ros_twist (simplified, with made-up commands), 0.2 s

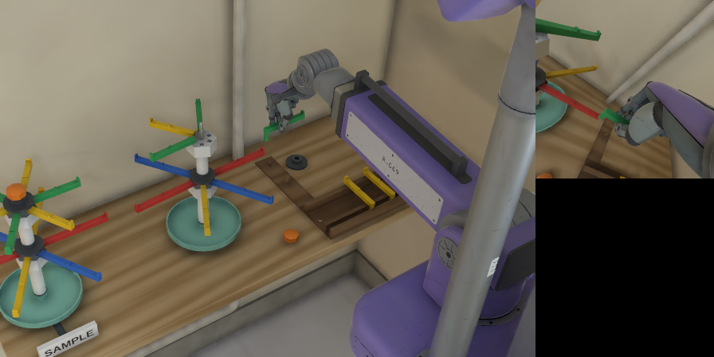R 653 -13 236, -1 -1 -100, 100 -6 -1, 7, tips 15 36 121, 25 57 122, 6 58 123, -8 29 64, -17 31 56. Base. Camera -457 808 1297, 61 -44 -66, -56 -83 3

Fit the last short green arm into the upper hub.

twist: {linear: {x: -0.038, y: 0.228, z: 0.121}, angular: {x: 0.02, y: -0.01, z: -1.15}}
gripper: {position: 0.000}
thumb: {thumb_x: 0.000, thumb_y: 0.000, thumb_z: 0.000}
index: {index_x: 0.000, index_y: 0.000, index_z: 0.000}
middle: {middle_x: 0.000, middle_y: 0.000, middle_z: 0.000}
ring: {ring_x: 0.000, ring_y: 0.000, ring_z: 0.000}
little: {little_x: 0.000, little_y: 0.000, little_z: 0.000}
cmd_vel: {linear: {x: 0.000, y: 0.000}, angular: {z: 0.00}}
